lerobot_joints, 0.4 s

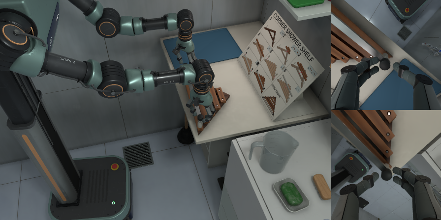R joints 43 -12 43 -9 -86 44, 617 -114 97, 0 0 -100, 82 -57 0, 30, tips 0 -24 146, 12 23 146, -12 23 147. L joints 34 -4 60 -3 -94 -44, 591 208 98, 0 0 -100, -69 72 1, 30, tips 0 24 145, 12 -23 147, -12 -23 146. Torso joints 905. Base. Camera 464 -940 1098, 1 66 -75, 100 -7 -5
{"right_j1.pos": 42.7, "right_j2.pos": -12.5, "right_j3.pos": 42.6, "right_j4.pos": -9.3, "right_j5.pos": -85.8, "right_j6.pos": 44.0, "right_grip.pos": 24, "right_thumb_x.pos": 0.0, "right_thumb_y.pos": -24.2, "right_thumb_z.pos": 145.6, "right_index_x.pos": 11.5, "right_index_y.pos": 22.8, "right_index_z.pos": 146.4, "right_middle_x.pos": -11.5, "right_middle_y.pos": 23.3, "right_middle_z.pos": 146.7, "left_j1.pos": 33.6, "left_j2.pos": -3.5, "left_j3.pos": 60.0, "left_j4.pos": -3.1, "left_j5.pos": -93.7, "left_j6.pos": -44.4, "left_grip.pos": 24, "left_thumb_x.pos": 0.0, "left_thumb_y.pos": 24.2, "left_thumb_z.pos": 145.1, "left_index_x.pos": 11.5, "left_index_y.pos": -23.2, "left_index_z.pos": 146.6, "left_middle_x.pos": -11.5, "left_middle_y.pos": -22.9, "left_middle_z.pos": 146.5, "t1.pos": 904.7, "forward.pos": 0.0, "left.pos": 0.0, "turn_left.pos": 0.0}

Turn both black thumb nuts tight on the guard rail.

{"right_j1.pos": 42.6, "right_j2.pos": -12.2, "right_j3.pos": 42.9, "right_j4.pos": -9.1, "right_j5.pos": -86.0, "right_j6.pos": -7.2, "right_grip.pos": 24, "right_thumb_x.pos": 0.0, "right_thumb_y.pos": -23.9, "right_thumb_z.pos": 145.8, "right_index_x.pos": 11.5, "right_index_y.pos": 22.5, "right_index_z.pos": 146.3, "right_middle_x.pos": -11.5, "right_middle_y.pos": 23.0, "right_middle_z.pos": 146.6, "left_j1.pos": 33.3, "left_j2.pos": -3.5, "left_j3.pos": 60.2, "left_j4.pos": -2.6, "left_j5.pos": -93.7, "left_j6.pos": 6.6, "left_grip.pos": 24, "left_thumb_x.pos": 0.0, "left_thumb_y.pos": 24.4, "left_thumb_z.pos": 145.1, "left_index_x.pos": 11.5, "left_index_y.pos": -22.9, "left_index_z.pos": 146.5, "left_middle_x.pos": -11.5, "left_middle_y.pos": -23.0, "left_middle_z.pos": 146.4, "t1.pos": 904.7, "forward.pos": 0.0, "left.pos": 0.0, "turn_left.pos": 0.0}
